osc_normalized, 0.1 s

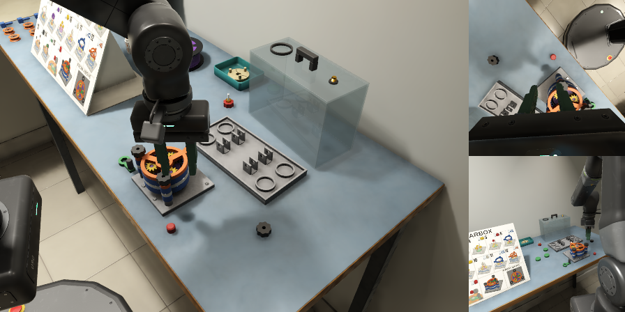R 455 -72 116, 0 0 -100, -95 31 0, 34. Base. Camera 407 -542 567, 22 70 -68, 95 -31 -1

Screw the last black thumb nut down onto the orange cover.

[0.092, -0.074, 0.000, 0.002, 0.000, 0.324, 0.38, 0.000, 0.000, 0.000]
